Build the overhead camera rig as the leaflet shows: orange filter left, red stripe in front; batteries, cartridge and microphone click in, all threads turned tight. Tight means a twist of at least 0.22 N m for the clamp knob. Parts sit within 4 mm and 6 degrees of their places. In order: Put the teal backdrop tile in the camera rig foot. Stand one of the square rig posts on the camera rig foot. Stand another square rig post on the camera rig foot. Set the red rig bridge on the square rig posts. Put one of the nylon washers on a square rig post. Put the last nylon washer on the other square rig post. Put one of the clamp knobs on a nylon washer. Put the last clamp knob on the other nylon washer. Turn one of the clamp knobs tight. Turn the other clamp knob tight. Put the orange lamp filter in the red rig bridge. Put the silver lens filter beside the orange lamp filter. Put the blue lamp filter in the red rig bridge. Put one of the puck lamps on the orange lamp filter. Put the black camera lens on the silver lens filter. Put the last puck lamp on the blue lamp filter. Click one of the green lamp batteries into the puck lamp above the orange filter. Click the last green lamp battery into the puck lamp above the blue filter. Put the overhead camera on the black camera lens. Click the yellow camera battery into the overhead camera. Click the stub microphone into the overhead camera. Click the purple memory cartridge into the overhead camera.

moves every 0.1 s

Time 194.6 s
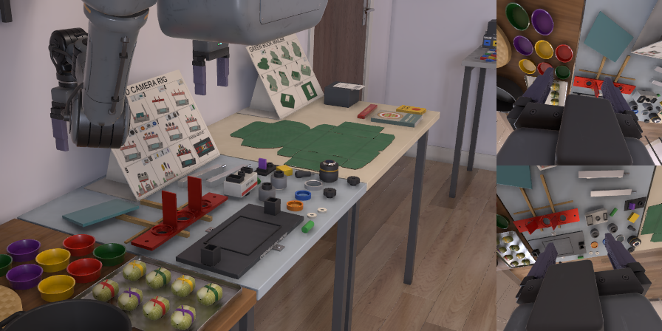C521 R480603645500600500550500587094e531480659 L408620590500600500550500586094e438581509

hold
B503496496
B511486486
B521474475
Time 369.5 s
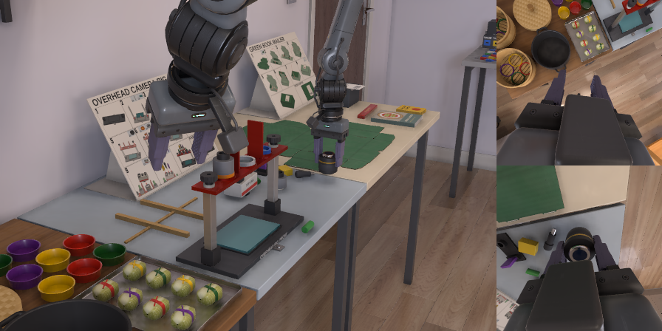C521 R560663675500600500586500449053e578520674 L477578449476583551591500542050e558488391

R473461458498503500500
R473460457498503500500
R472459457498502501500
R472458457498502502500
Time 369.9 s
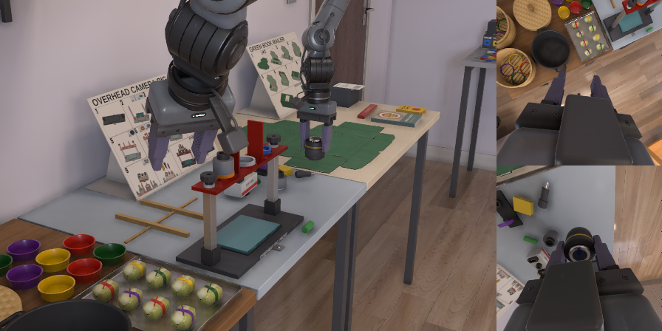C521 R547645656499600497584499446053e580510678 L476577449476583551591500542050e558488391

R473457458498502502500
R473457458498502502500e494488502
R473457458497502502500e488490500
R473457458498502503500
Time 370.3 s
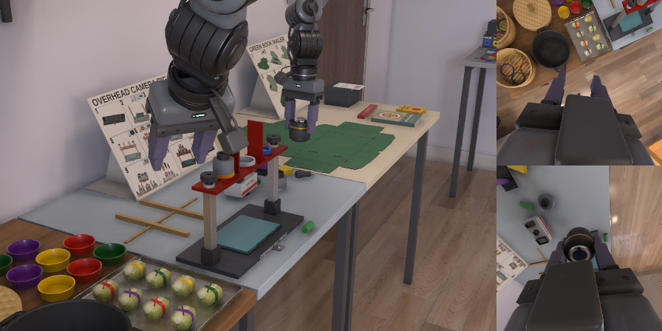C521 R535626637495600494582500443053e578505679 L476577449476583551591500542050e558489391

R473457458498502503500
R473457458498501503500
R472457458498501503500
R472458457499501503500
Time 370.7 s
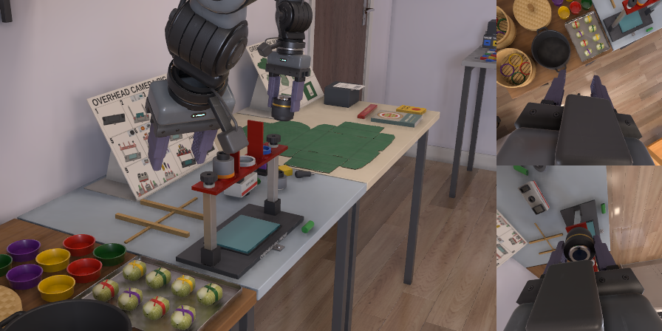C521 R522606619490599492581503441053e569503677 L476577449476583551591500542050e558489391

R471459456499500503500e457493485
R470462455499500503500e452490480
R469467453500500503500e446490472
R468476452501499502500
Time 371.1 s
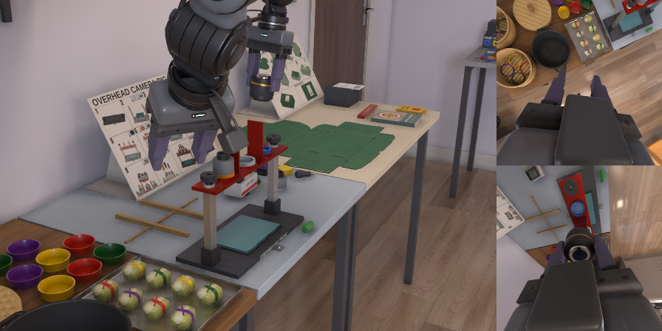C521 R509590599485599491580507441053e547499669 L476578449476583551591500542050e558489391

R472502457502497498500
R478530466504496495500
R489550482505495493500
R497557497505496493500
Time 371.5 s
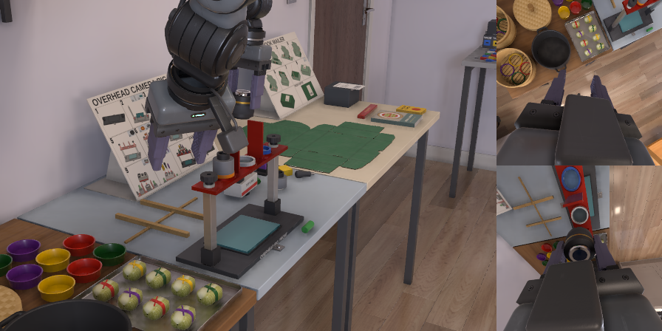C521 R499600584493600496584504446053e528505651 L476577449476583551591500542050e558489391

R502551504503497494500
R503537505502498495500
R502519504
R500505502501499500500
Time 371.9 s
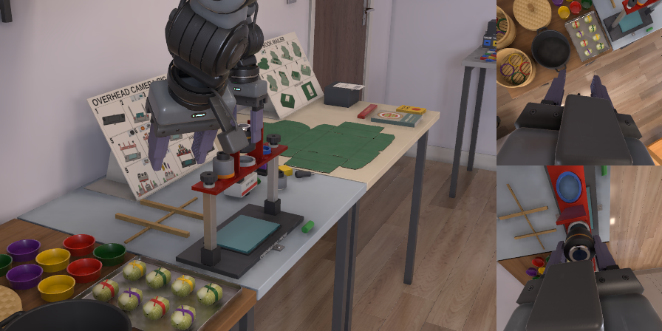C521 R500616586500600499586500449053e526514646 L476577449476583551591500542050e558489391

hold
R500499500500500500500
R500501500
R500507501
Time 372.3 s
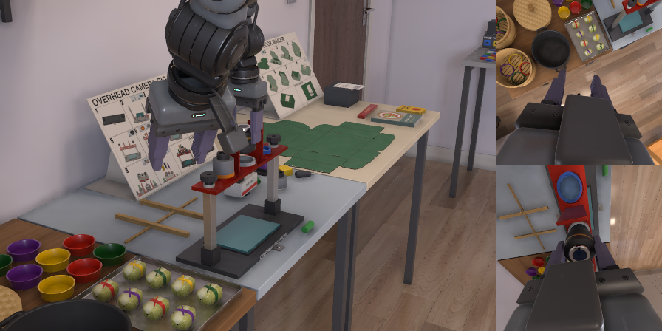C521 R500617586500600500586500449053e526514646 L476577449476583551591500542050e558489391

R500513502501500499500e498503495
R501512502
R500508501
R501506501
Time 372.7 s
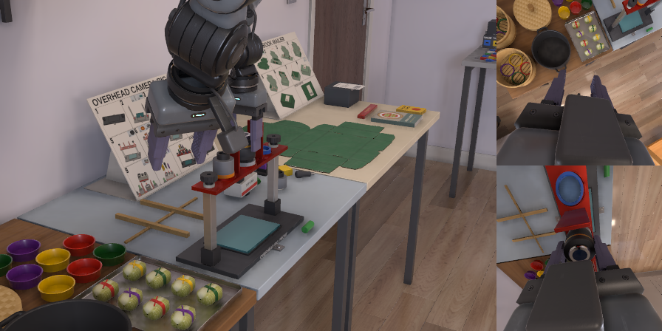C521 R500622586501600501586500449053e526516644 L476577449476583551591500542050e558488391

R500505500
hold
hold
R500501500
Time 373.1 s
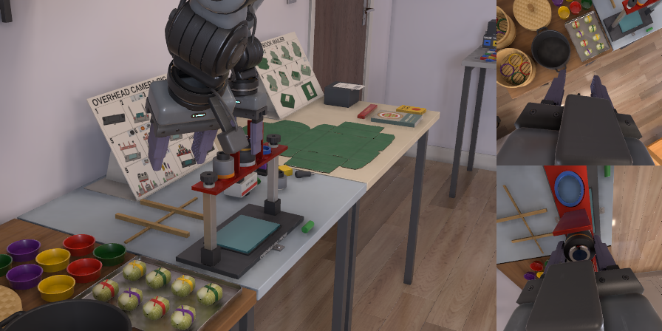C521 R500623586501600501586500449053e526516644 L476577449476583551591500542050e558488391

hold
R500499500
hold
hold
hold
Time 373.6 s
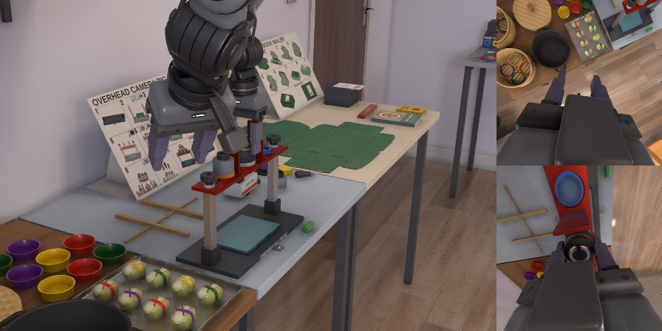C521 R500623586501600501586500449053e526516644 L476577449476583551591500542050e558488391

R500500500500500500517
hold
hold
hold
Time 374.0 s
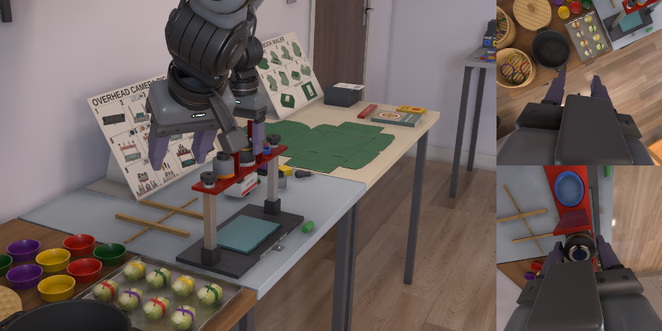C521 R500623586501600501586500449070e526516644 L476577449476583551591500542050e558488391

hold
R500493500
R500483500
R499478500
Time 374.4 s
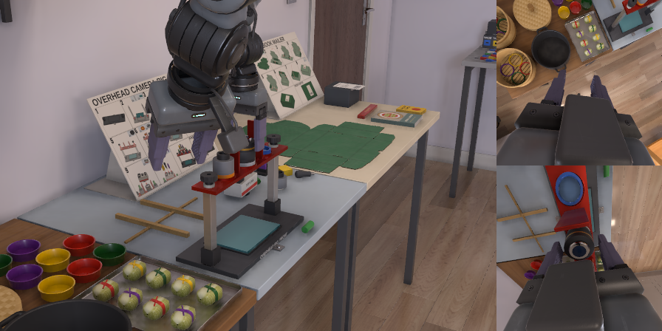C521 R500619586501600501586500449070e526514645 L476577449476583551591500542050e558488391

R500477501
R502477506
R505477512499500500500
R508473523498500500500
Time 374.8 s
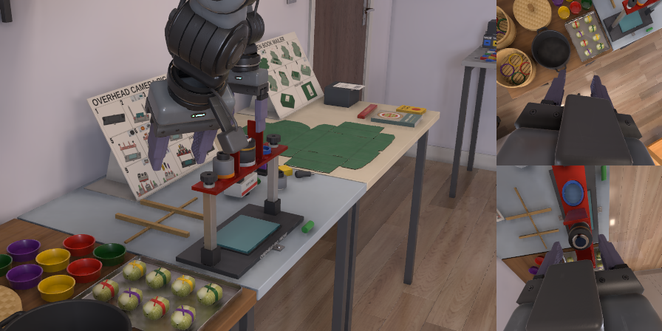C521 R500610588500600501586500449070e527509649 L476577449476583551591500542050e558488391

R511469534498500499500
R514478545
R516494552499500500500
R516511553
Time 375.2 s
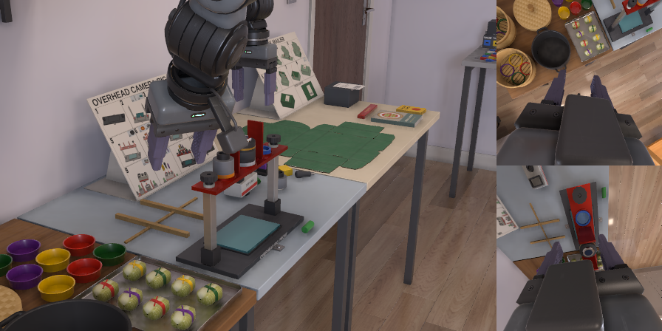C521 R507600608501600498586498449070e543502665 L476577449476583551591500542050e558488391

R514524551500501500500
R513533547e530503516
R512537545501501500500e523506510
R511540542e518510506
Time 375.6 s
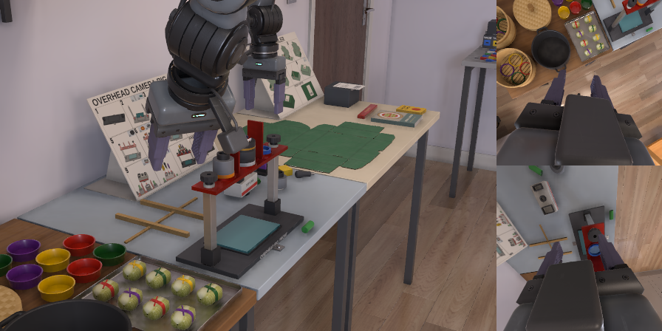C521 R513613629501600498585498448070e557504673 L476577449476583551591500542050e558488391

R511543539501501500500
R510545538
R510546536501500500500
R510547534501500501500
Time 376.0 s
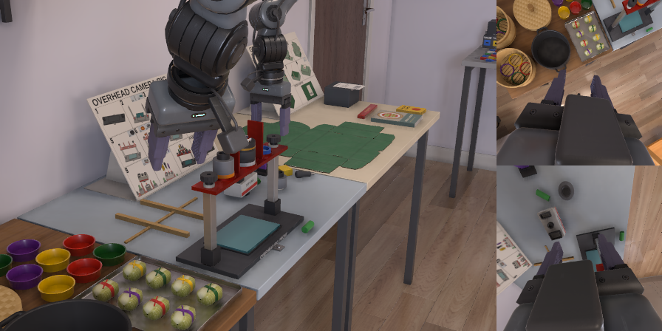C521 R518634646502600499585498447070e561510673 L476577449476583551591500542050e558488391

R509548533501500501500
R510548531
R509546528500499501500
R508539522500498501500
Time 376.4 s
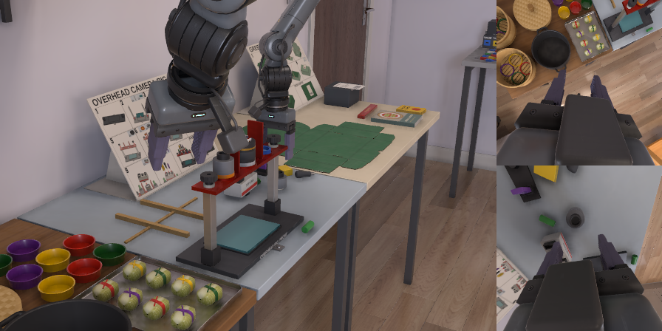C521 R523655660501600500585499448070e560521669 L476577449476583551591500542050e558488391

R507529515500498501500
R504516508
hold
R499500501
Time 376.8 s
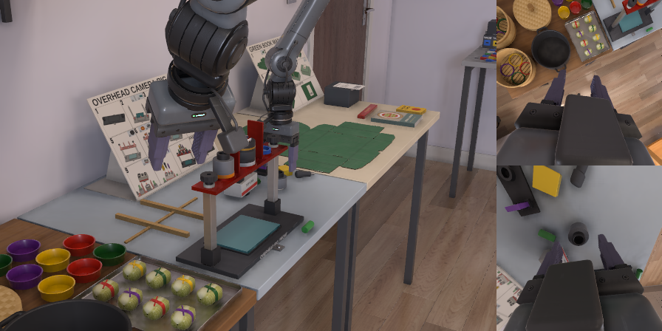C521 R525663664500600500586500450070e559526666 L476577449476583551591500542050e558488391

hold
hold
R500507500
R500515501
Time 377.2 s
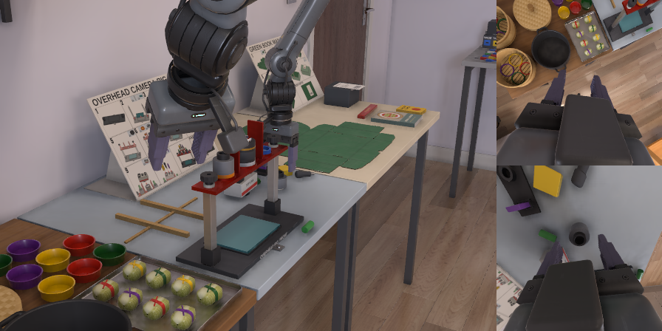C521 R525664665500600500586500449070e559527665 L476577449476583551591500542050e558488391

R500518500
R500517500
R500516500
R500515500
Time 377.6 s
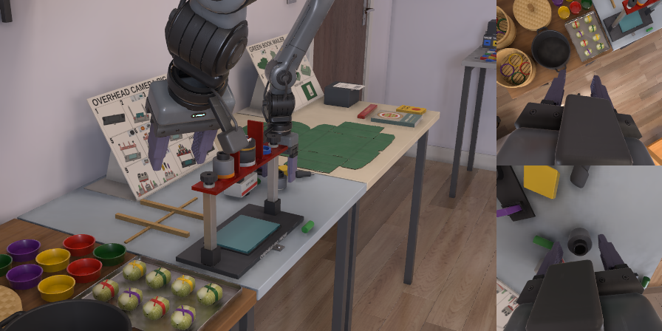C521 R525672665500600500586500449070e557534660 L476577449476583551591500542050e558488391

R500510500
hold
hold
R500499500500500500469
hold
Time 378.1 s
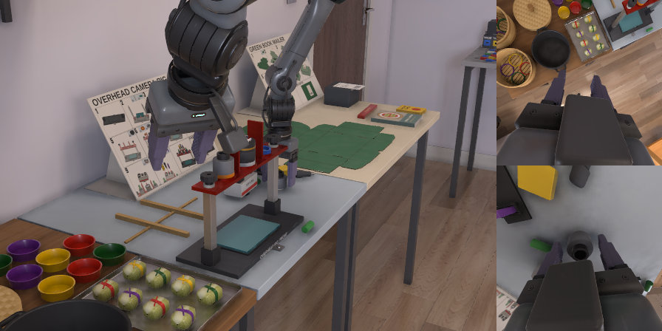C521 R525675664500600500586500450070e556536658 L476577449476583551591500542050e558488391

R500500500
hold
hold
hold
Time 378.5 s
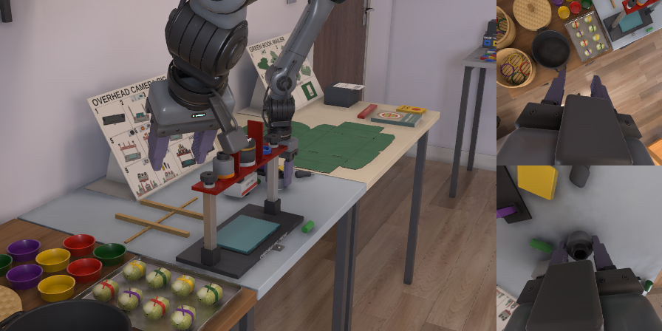C521 R525675664500600500586500450045e556536658 L476577449476583551591500542050e558488391

hold
hold
R500500500500500500494
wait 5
R500489499
R499476496
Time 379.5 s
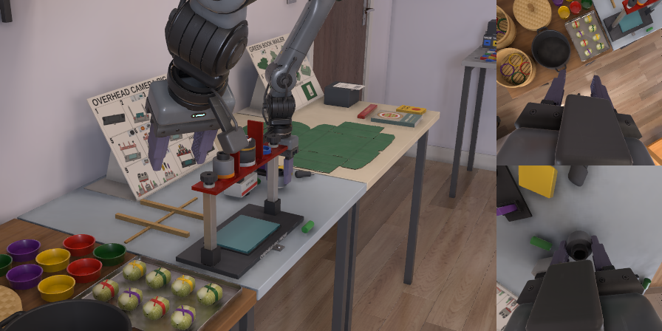C521 R525671664500600500586500450044e557535659 L476577449476583551591500542050e558488391

R497465489499500500500
R495459478
R494454472498500499500
R493451470497499499500e504469516
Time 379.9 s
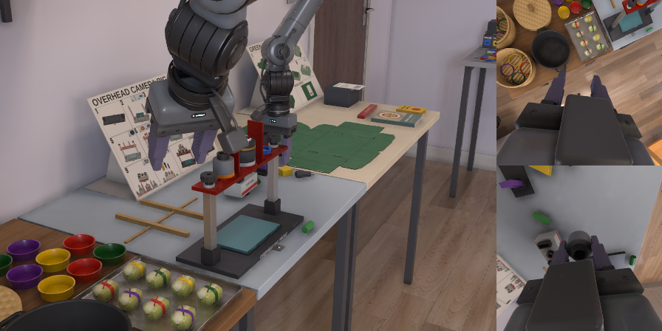C521 R523655656500600498586499450044e560521669 L476577449476583551591500542050e558488391

R493450469
R494450468498500499500
R494450467
R493451468
